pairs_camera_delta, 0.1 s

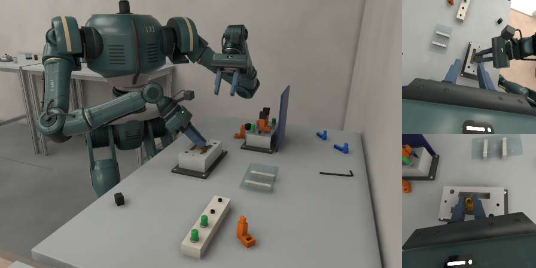R 0 26 983, 68 71 17, -13 35 -93, 19. L 73 -133 987, -21 93 -31, -95 -11 29, 40. Base. Camera 438, 1 -94 -35

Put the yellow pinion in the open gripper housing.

R: position x=+0 y=+0 z=+0 rotation rx=-0.1 ry=+0.0 rz=+0.0 grip=+11 | L: position x=+0 y=+0 z=+0 | base forward=+0 left=+0 turn_left=+0.0
